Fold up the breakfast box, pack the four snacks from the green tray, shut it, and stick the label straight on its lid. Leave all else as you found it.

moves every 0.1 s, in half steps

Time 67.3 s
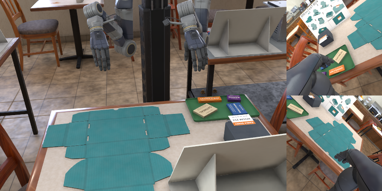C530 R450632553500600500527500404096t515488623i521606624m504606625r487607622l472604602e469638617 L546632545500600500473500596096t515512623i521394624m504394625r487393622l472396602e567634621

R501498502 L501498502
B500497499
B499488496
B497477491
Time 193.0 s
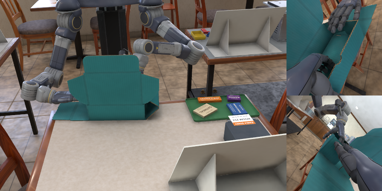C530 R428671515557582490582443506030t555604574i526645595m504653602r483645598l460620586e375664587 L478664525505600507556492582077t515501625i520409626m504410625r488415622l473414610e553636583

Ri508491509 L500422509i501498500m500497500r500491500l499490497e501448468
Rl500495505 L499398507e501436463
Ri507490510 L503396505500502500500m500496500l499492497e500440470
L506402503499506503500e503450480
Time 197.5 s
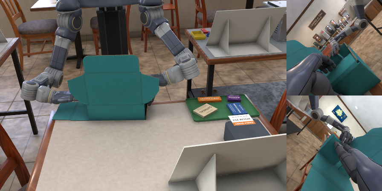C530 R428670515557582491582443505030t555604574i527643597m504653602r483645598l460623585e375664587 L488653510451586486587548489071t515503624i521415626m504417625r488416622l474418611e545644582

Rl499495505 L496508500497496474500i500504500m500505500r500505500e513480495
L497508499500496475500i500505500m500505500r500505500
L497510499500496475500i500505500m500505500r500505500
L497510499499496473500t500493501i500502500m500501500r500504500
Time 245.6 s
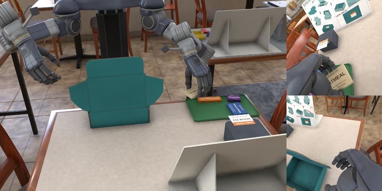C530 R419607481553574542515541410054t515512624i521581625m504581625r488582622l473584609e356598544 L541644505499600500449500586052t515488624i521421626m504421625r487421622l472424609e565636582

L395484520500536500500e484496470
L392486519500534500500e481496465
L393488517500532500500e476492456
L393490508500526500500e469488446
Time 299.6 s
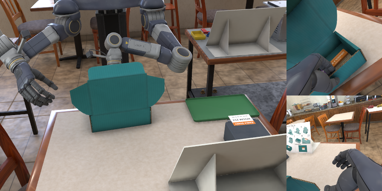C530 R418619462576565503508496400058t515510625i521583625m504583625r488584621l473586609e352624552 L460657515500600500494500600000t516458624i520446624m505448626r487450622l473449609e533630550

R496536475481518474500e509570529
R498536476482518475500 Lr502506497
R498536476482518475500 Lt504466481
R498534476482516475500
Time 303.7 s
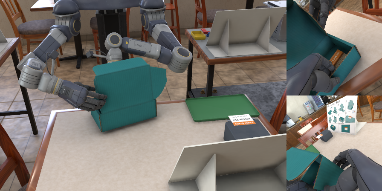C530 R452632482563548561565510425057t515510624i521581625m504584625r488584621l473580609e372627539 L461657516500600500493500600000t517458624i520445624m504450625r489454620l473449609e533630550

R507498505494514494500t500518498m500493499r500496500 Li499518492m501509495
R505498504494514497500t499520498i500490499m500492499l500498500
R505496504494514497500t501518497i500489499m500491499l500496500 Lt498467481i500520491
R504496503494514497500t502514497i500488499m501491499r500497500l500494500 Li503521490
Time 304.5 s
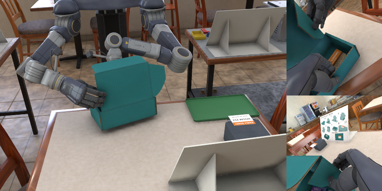C530 R454631482576549543549500413022t515533622i521567624m504571625r488578621l473570609e367635546 L460657516500600500494500600000t518458624i520445625m505450625r489454620l473449609e533630550

R504496503493516495500t501511497i500491498m500493499l500497500
R503496501493516495500t501512497i500491498m500493499r500497500l500497500 Lt496467481i498517492m500508496
R503496501491516496500t501511496i500490498m500493498r500497500l500497500e487514518
R504496503493514495500t501512496i500490498m500493498r500497500l500497500
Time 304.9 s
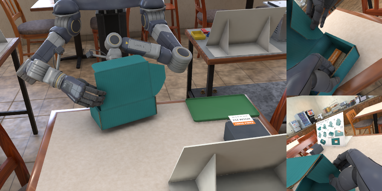C530 R455630481582548531539494408011t516538621i521563624m504566624r488575621l473566609e364638550 L460657515500600500494500600000t517458624i519445625m504450625r489454620l473449609e533630550

R502498504494514497500t500512496i500489497m501492498r500497500l500497500 Lt496467481i500520490
R504498503494514497500t500512496i499490497r500497499l500497500
R502496504494512497500t500512496i499489497m501492498r500497499l500497500
R502496504496508497500t500513495i499489497m500493498r500497500l499497500 Li498517492m501507496
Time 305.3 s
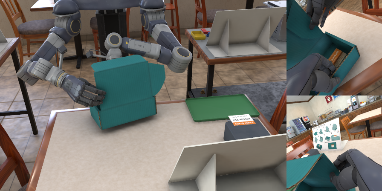C530 R456630481586547521529488405002t516542620i520558623m505561624r488571621l473562609e363641554 L460657515500600500493500600000t518459624i523445625m503451625r489454620l473449609e533630550

R502498504496506497500t501514494i500489496m500493498r500498500l499497500 Li497516493
Rt501516494i500488496m500492498r500498500l500497500
Rt501517492i500487495r500497500
Rt501518492i500486495m500490497l500498500 Lt494467481i499518491
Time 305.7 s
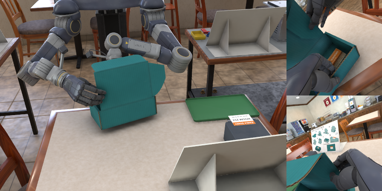C530 R456630481587546518527486405001t515543621i521558624m504561625r488568621l473559609e362643555 L460657515500600500493500600000t517458624i521444625m503450625r489454620l473449609e533630550

Rt502519491i499484494m500489496r500497500l500498500 L501500502
Rt502520490i499484493m500489495r500497499l500498500
Rt502522489i499483493m501488495r500497499l500498500 Lt492465480i494511495m501505498
R505498504503498501500t502518492i500487495m501491497r500498500 Lt497473487i494508497m501503499
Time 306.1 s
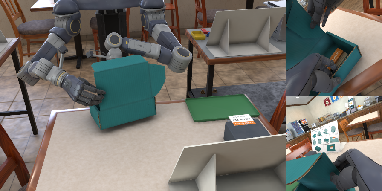C530 R456630481587546517526486405000t515543621i521557624m504560625r488565620l473557609e362643555 L461657515500600500493500600000t520460624i526445624m504452624r489454620l473449609e533630550

R506500499509490504500t500506498i499496499m500497499r500501501l500501500 Lt497491496i499503499m500501499
R505502493514482509500t500499500i498501500m499501500r500502501l500502500 Lt501502500i504501500m500501499r500499500l500499500
R506502490516478509500t500498500i499503500m499502500r500504500l500504500 Lt501504500i504500499m500499499r500497500l500497500
R504500491518480508500t500497500i500503500m500503500r500505500l500504500 Lt500503500i503497499m500497499r500496500l500496500
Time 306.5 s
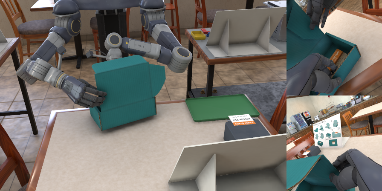C530 R456631479582548531537497407005t515540622i521559625m504562626r488566621l473558609e365637549 L460657515500600500493500600000t521462624i527444625m504451624r489453620l473448609e533630550

R504500491517482507500t500497500i500504500m500504500r500506500l500505500 Lt499503500i502496500m500495500r500495500l500495500
R503498489515482508500t501486501i500511500m500510499r500510500l500511500 L499494503t497512500i499486500m500487500r500483501l500485500
R503500489515482508500t501482502i500513500m500511499r500507500 L500466504t496520500i497478501m500476502r500479502l499481500
R501502490517482507500t502481502i500512500m501507500r500503500l500510500 L505436509498498501500t496524500i496475501m500474502r499470502l499474500
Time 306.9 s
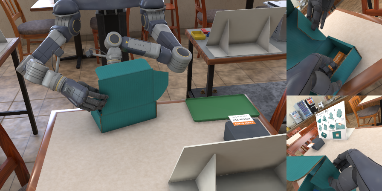C530 R456631477574547548550511414028t515528623i521570625m504571625r488576621l473568609e371629541 L460654516500600500494500600023t518473624i527431625m504438624r489438621l473434610e533629549

R501502490517482507500t501485501i500504500m500502500r500497500l500507500 L530432518494494510500t497517500i498485501l500483500e529476503
R495500487514484506500i500499500m500499500 L560444527488490520500i496495500m500489500l501490500e573478526
R464500476509492504500t500499500 L583462532484488525500r500495500l500495499e598502556
R428500468t500505500i500498500m500499500 L592478537485486526500i497501500r500498500e599534583
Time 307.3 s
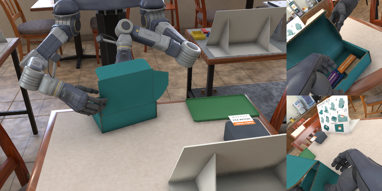C530 R453632474566544561558522422044t515514624i521573625m504573625r488573621l473575609e378621535 L471642520488599491487507599057t516489624i523417625m504418625r488417622l473416610e545625554

R411500482t500507500 L592484537483484527500e594556606
R416502509 L591488535483484527500l500499500e580564627
R437504548 L589488534485486526500e562566641
R461506580e423548555 L586488533484486525500e538570655
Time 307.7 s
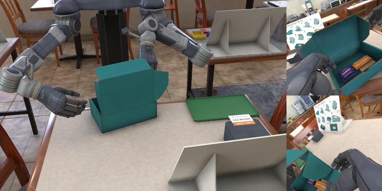C530 R436632475566544561558522421037t515520624i521572625m504573625r488573621l473575609e370622539 L491639527469592477473515595058t515490624i521417626m504417625r488416622l472414609e563638581

R473508598498498501500e424552566 L586488529484486525500e499584659
R478506603496498505500 L585488522485484526500e467586658
R495506591489498513500 L578488510483484527500e448572635
R518506576481498519500 L571486496483484527500e438558599
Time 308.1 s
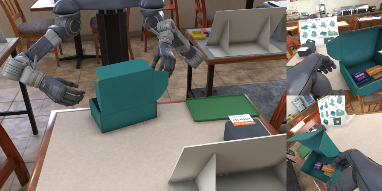C530 R431634494565548560557521421037t515521624i521572625m504572625r488573621l473575609e355632553 L506636531457582464461519590058t515490624i521417626m504417625r488416622l473414609e558656615

R536506558477498524500 L567488480483484527500e437548564
R542502541474498528500 L562490471483484527500e440538537
R545500533474498528500 L555492468483484527500e447532520
R547502532473496526500 L554490464483482527500e454528507
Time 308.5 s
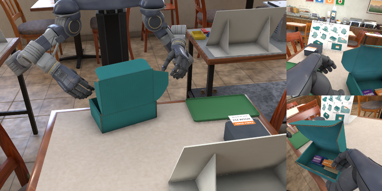C530 R439636505553569550555517418037t515521624i521572625m504572625r488573621l473575609e352629555 L519633525446566448447521582058t515490624i521417626m504417625r488416622l473414609e546665625

R547502532473496526500 L554488457483484527500e469520494
R546500530475498525500 L556490447483484527500e487510484
R546502530475498525500 L552494431486488521500e516496471
R544504531473498526500 L546496416491492512500e542480455
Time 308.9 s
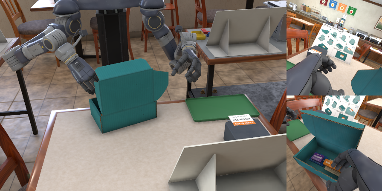C530 R449637511534588533554511416037t515521624i521572625m504572625r488573621l473575609e353621550 L532630511441546434433518572058t515490624i521417626m504417625r488416622l473414609e544666621

R547502532473498526500 L539496408e554468444
R547502532473498526500e541454458 L534498407498498501500e553462438
R546506530473498526500 L520498437e533474455
R546508530475498525500 L506496477e510492481
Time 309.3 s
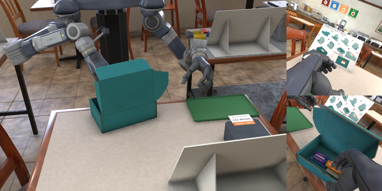C530 R459639517515598515553504416037t515521624i521572625m504572625r488573621l473575609e361610541 L540630493440544433432517571058t515490624i521417626m504417625r488416622l473414609e554659610

R547524520477498524500 L500496500e500500496
R544544506479500520500 Le500502500
R529536498486500512500
R510514497
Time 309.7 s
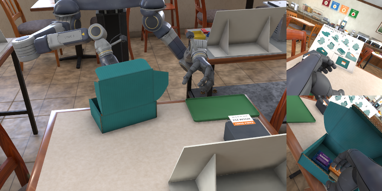C530 R467646518500600500554500416037t515521624i521572625m504572625r488573621l473575609e374605534 L540630493441543432432517571058t515490624i521417626m504417625r488416622l473414609e554659610

hold
hold
hold
R499500503
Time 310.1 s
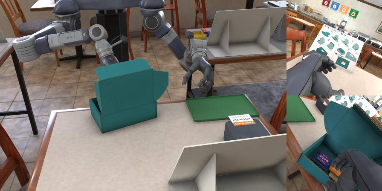C530 R467646518500600500554500416037t515521624i521572625m504572625r488573621l473575609e375605534 L540629493441543432432518571058t515490624i521417626m504417625r488416622l473414609e554659610

R499506503t500504500i500496500m500495500r500496501l500495500
R498522505
R499536510500498500500i500496500r500496500
R497540511t499504500i500496500m500495500r500494500l500495500
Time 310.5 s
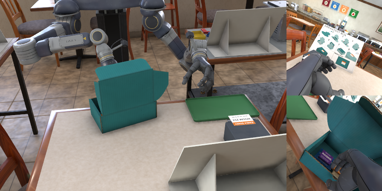C530 R467652519500600500554500416029t516524624i521568625m504568625r488569622l473570609e374608534 L540630493441543432432518571058t515490624i521417626m504417625r488416622l473414609e554659610

R498532508i500496500m500495500r500494500l500495500
R498518505t500504500i500496500l500495500
Rt500504500i500496500m500495500r500494500l500495500
Rt500504500i500496500m500495500r500494500l500495500
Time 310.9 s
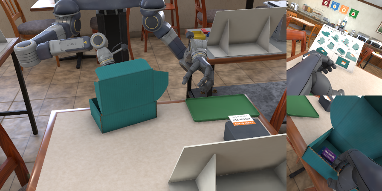C530 R467655520500600500554500416019t515529624i521563625m504562625r488562622l473564609e374611534 L540630493441544432432518571058t515490624i521417626m504417625r488416622l473414609e554659610

Rt500504500i500496500m500495500r500494500l500495500
Rt500504500i500496500m500495500r500494500l500495500
Rt500504500i500496500m500495500r500494500l500495500
Rt500504500i500495500m500495500r500494500l500495500
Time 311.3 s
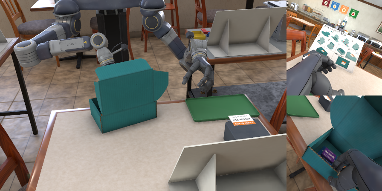C530 R467655520500600500554500416009t515533624i521559625m504555625r488554622l473558609e374611534 L540630493441543432432518571058t515490624i521417626m504417625r488416622l473414609e554659610

Rt500504500i500495500m500495500l500495500 L488498502
R498504501t500505500i500495500m500496500l500496500 L463498504498498501500
R497508504t500505500i500495500m500500499 L445498507
R497510504t500505500i500499500m500501500e500496500 L437498514499498498500
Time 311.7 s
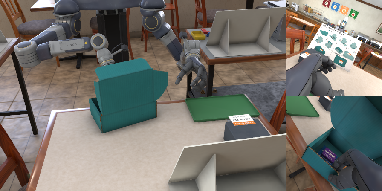C530 R467656520500600500554500416001t515538625i521555626m504553625r488551622l473553609e374611535 L532629493442543431431518570058t515490624i521417626m504417625r488416622l473414609e550662609

R497508504t500503499i500497499m500498499r500497500l500497500e498500501 L440498523496500497500
Rt502517493i499489495m501493498r500496500l500496500e498500501 L446500538494506497500
R498502501t504530484i499481491m501489495 L451502544494512497500e470518532
Rt505536479i498479489m501489494r501494497 L450502538499520498500t500501500
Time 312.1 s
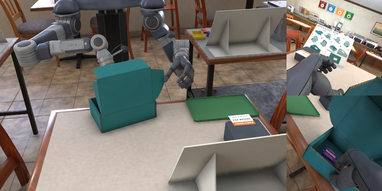C530 R467657520500600500555500416000t515540624i519553625m504551625r487549623l473550609e374610535 L522630500440542432434522572056t515488624i521417626m504417625r488416622l473414609e543667613

Rt505535480i500480490r501493497 L452504526504528500500
R500500500500500500500 L459506513510532501500t501503500
Rm501490495r501494497 L466508505515532503500
Rr502494497 L470506498518532504500t501504500
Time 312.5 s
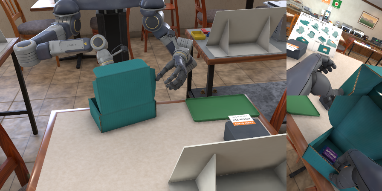C530 R467657520500600500555500416000t516540624i520553625m504551625r487548622l473549609e373610535 L512631504426545450451516586055t514487624i521417626m504417625r488416622l473414609e550663613

L469504496518530504500t501505501
L470504496519530506500t501506501
L471504493517530507500e538460461
L472504490516530505500t502504500
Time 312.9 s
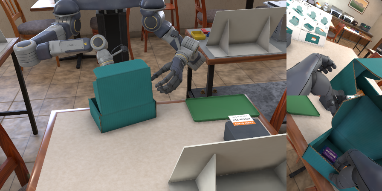C530 R467657520500600500555500416000t516540624i520553625m505551625r488548622l473549609e373610535 L505633503415547478475500597059t514491625i521417626m504417625r488416622l473414609e559654605

L472502490518528504500
L473500487516528505500
L476498486516530505500
Rt503534481 L478496485516530505500t502499500
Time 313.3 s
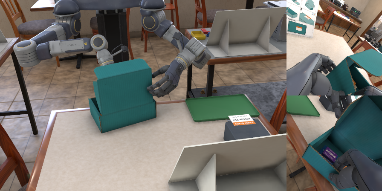C530 R467657520500600500555500416000t516540624i520553625m505551625r488548622l473549609e374610535 L499633501411546505498486599061t515493625i521417626m504417625r488416622l473414609e563646593

L481494490514526504500
L488494495t501497500i500502500m500501500r500505500l500505500
Lt501492500i499504500m500503500r500506500l500506500
L497498504500500500500
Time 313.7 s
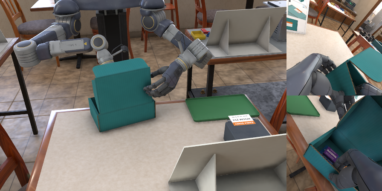C530 R467657520500600500555500416000t516540624i520553625m505551625r488548622l473549609e374610535 L498632500411544515507482598058t514491625i521418626m504417625r488419622l473419609e563642586

L497500504i500504500r500501500l500503500
Lt501493500i500505500m500503500r500501500l500503500
Lm501504500
L497500499503500501500l500502500
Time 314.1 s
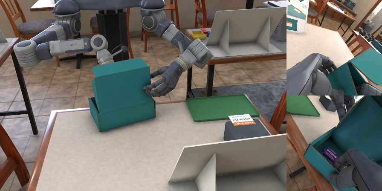C530 R467657520500600500555500416000t516540624i520553625m505551625r488548622l473549609e374610535 L498632500411544515508482598052t514487625i521420626m504419625r488420622l473422609e563642586

L495498491512504505500t501494499i500505499m500504499l500503500
L492496486513504507500t501494499i500505499m500504499r500501500
L490496490506496503500t502493499i500505499m500504499l500503500
L491496496497490499500i500504500m500504500l500502500e505496504
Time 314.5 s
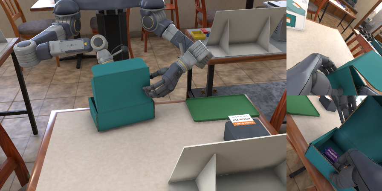C530 R467657520500600500555500416000t516540624i520553625m505550625r488547622l473549609e374610535 L497632498410540519509476597047t514485624i521423625m504422625r488421622l473425609e562641583

L493494499494488497500m500504500r500501500l500502500e506500511
L493494499494486497500t501494500i500504500m500504500l500502500
L495496498494484497500m500504500r500501500
L495496498494486497500t501494500i500504500m500504500r500501499l500502500
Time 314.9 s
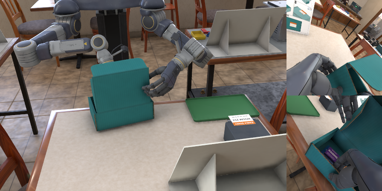C530 R467657520500600500555500416000t516540624i520553625m505550625r488546621l473549609e374610535 L496631497410543506498481598041t514482624i521426625m504424625r488421622l473427609e563641585

L495496498495488498500m500504500l500502500
L496496500495488498500t501494500i500504500m500505500r500501500l500503500
L496496500492486498500t501494499i500504499
L496496500492486498500t501494499i500504499m501505499l500503500
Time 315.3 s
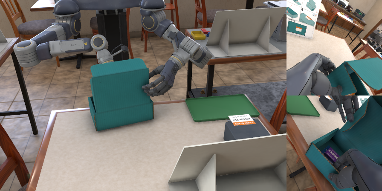C530 R467657520500600500555500416000t517540624i520553625m505550625r488546621l473549609e374610535 L495631496410544497489485598037t514480624i521429625m504427626r488422622l473430609e563643588

L496496500494486497500t501493499i500504499r500501500
L496496500494486497500i500503500
Rt501534481r500497498 L496496500494486497500e504500507
L497496499494486497500i500503500m500503500r500501500l500501500
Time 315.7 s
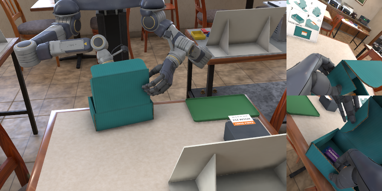C530 R467657520500600500555500416000t516541624i520553625m505550625r488546621l473549609e374611535 L494630495413546484478491597032t514477624i521431625m504429625r488423622l473432609e564644590

L497496499492486498500m500504500l500502500
L496496500492484498500t501495499i500504499
L496496500494486497500r500501500l500502500
L496496500494488497500t501494499m500503499
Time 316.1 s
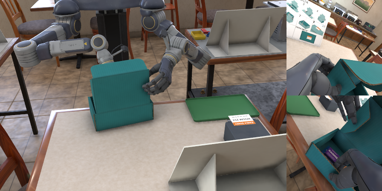C530 R467657520500600500555500416000t516541624i520553625m505550625r488546621l473549609e374611535 L494630494416547474468496595029t514476624i521432625m504431625r488424622l473434609e563646592

L497498499494488497500t501494499i500503500
L496496500495488498500t501493499i500504500m500503499r500501500
L496496502496490500500t501492499m500504499l499501500e496504502
Lt502491499i500505499m500504499r500502500
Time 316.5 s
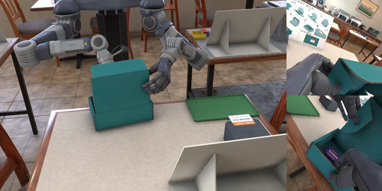C530 R467657520500600500555500416000t516541624i520553625m505550625r488546621l473549609e374611535 L494629493419546464460500592024t514473623i521434625m504433625r488425622l473435609e561648592

L498500501499498498500t502491499i500506499m500505499l500502500
Lt501491498i500507498m500506498r500502500l500502500
Lt501490497i500508498m500506498r500502500l500503500
L499498503t501489497i500508498m500506498l500503500
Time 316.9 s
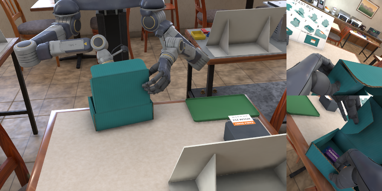C530 R467657520500600500555500416000t516541624i520553625m505550625r488546621l473549609e374611535 L494629493419547464460501591015t514468623i521438624m504436624r488428622l472437609e562648592

Lr500502500
Lt501490498i500507499m500506499r500502499
Rt500534481i499479490 Lt501490497i500507498m500506499r500502499l500501500
Lt501489497i499508498m500507499r500502500l500502500
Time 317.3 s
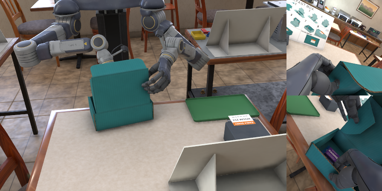C530 R467657520500600500555500416000t516540624i521554625m505550625r488546621l473549609e374611535 L494629493419547464459501591007t515463622i521442624m504440624r488430621l473439609e562648592

Lt501488496i499509497m500507498l500503500
L496498502t501488496m500507498
Lt501487495i500508497m500507497r500502500l500503500
Lt501486495i500508497m500507497r500503499
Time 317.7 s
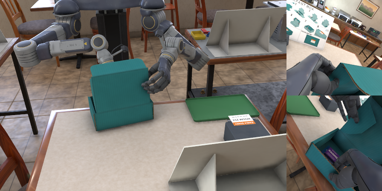C530 R467657520500600500555500416000t516540624i521553625m505550625r488546621l473549609e374611535 L494629493419547464459501591002t515461622i521445623m504442624r488432621l473443609e561648592

Lt501485494i500509497
Rt499529486i499482492m500492496r500498499 Lt501487495i500508497
Rt499513495i500492497m500497498r500499500 L501498502504508503500t501495498i500503499m501503499r500500501
Rt500499500i501501500m500501500r500501500 L502500499509518504500t500501500i500499500m500499500r500498501l500499500
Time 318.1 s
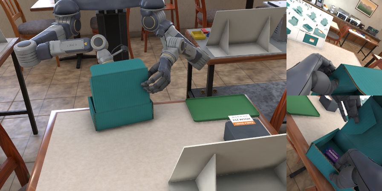C530 R467657520500600500555500416000t516540624i519554625m504550625r487546621l473549609e374611534 L494629493417547468463498593003t515461622i521445624m504442624r488433621l473444609e562647592

Rt501498500i503502500m500502500r500502500l500502500 L505500497512520505500t500502500i499498500m500498500r500496501l500497500
Rt500497500i501503500m500503500r500504500l500504500 L504500498512520505500t500503500i500496500m500497500r500495500l500496500
Rt500497500i500504500m500504500r500505500l499505500 L504502498512520505500t500503500i500496500m500497500r500495500l500495500
R499498503t499490500i500511500m501512500r500515500l499515500 L504500498512518505500t501512500i500488500m500489500r500490500l500489501
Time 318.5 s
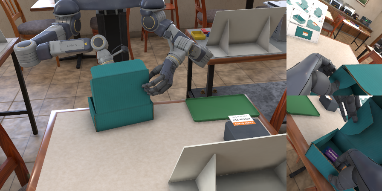C530 R467657520500600500555500416005t516536624i521558625m504554625r487551621l473554609e374611534 L495630493412545486478488597014t513467623i521439624m504437624r488428621l473439609e564642589

R497472504t499482500i500517500m500515500r499526502l500522500 L504500500512518505500t502524501i500477501m500484500r500483500l499481501
R497440506t499481500i500519500m500518500r500520501l499523500 L504502500512520505500t503526500i500477500m501479500r500487500l500485501
R498416508496504493500m500515501l500516500 L504502498512518505500t502523500i500488501m500488501r500495500l500487499
R499404510492508486500m500511501r501508499l500509500e494460501 L506502499509516504500t501512500m500495501r500503500l500492499
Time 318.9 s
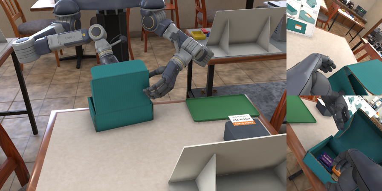C530 R467646520502600499554498416042t515518624i521576625m504572625r487572622l472577610e374606534 L496630493410543500491480598060t516492623i521417625m504418625r488414622l473422610e564640585

R499402510489512479500 L531502504506510503500t500499501i500502501
R499406510488514474500 L558504507503504501500t499493501m500501500
R500410509488516473500e493482504 L558526507504510498500t499491501i500501500
R501410506487516471500e493478504 L534554504506524494500e498500488
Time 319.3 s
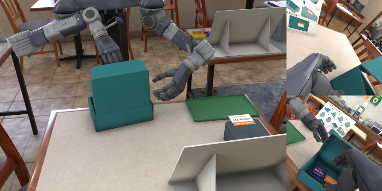C530 R468623522522597487541479411048t515515624i521578625m504578626r488579622l472581610e371600535 L506635494410542511501476597056t515489625i521419626m504418625r488417622l472416609e565639586

R504410491494514472500e495484503 L513572502506532494500e490496473
R508410473501510472500e498490501 L503576501508532493500
R514420449513504477500 L498552501504522495500
R518434429523498483500 L498518501
